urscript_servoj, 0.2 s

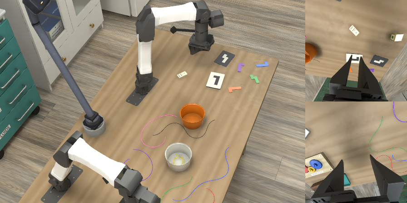R joints 1 25 75 81 90 2, 399 -293 917, -1 0 -100, 2 100 0, 75. L joints -47 5 90 85 88 -41, 223 506 962, 3 -2 -100, -10 99 -2, 22. Camera 928 -766 2318, -39 52 -76, 84 54 -7
servoj([0.0142, 0.4395, 1.3026, 1.4053, 1.5692, 0.0367]) # right
rq_move(0) # right
servoj([-0.8146, 0.0903, 1.5630, 1.4792, 1.5325, -0.7159]) # left
rq_move(179) # left

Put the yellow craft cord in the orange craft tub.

servoj([-0.7389, 0.0633, 1.6041, 1.4665, 1.5359, -0.6825]) # left
